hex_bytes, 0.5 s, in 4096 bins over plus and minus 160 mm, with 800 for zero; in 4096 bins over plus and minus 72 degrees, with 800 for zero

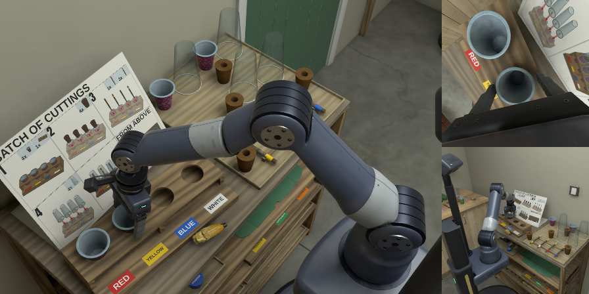R -209 1051 602, -16 98 -12, -57 1 82, 88. Base. Camera 1139, 1 79 61, 100 -1 0

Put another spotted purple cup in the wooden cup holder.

7748606487E981083C292800800800
